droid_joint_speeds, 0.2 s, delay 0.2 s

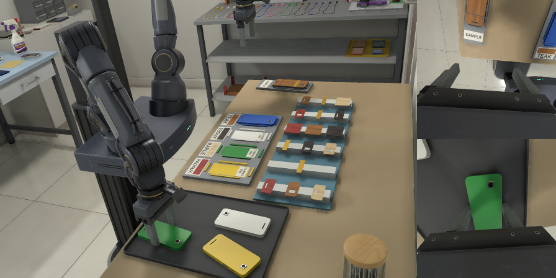R joints 29 25 -14 97 -13 46 -25, 374 -492 21, 0 0 -100, -14 -99 0, 63. L joints 12 -5 -5 101 -20 78 -13, 332 383 229, 0 0 -100, 1 -100 0, 110. Torso joints 482. Base. Camera 866 -1118 712, -40 77 -50, 91 38 -14

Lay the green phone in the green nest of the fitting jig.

[-0.16, -0.20, -0.01, 0.01, -0.05, 0.23, 0.12, 0.50, 0.00, 0.00, 0.00, 0.00, 0.00, 0.00, 0.00, 0.00, 0.000, 0.000, 0.000, 0.00]
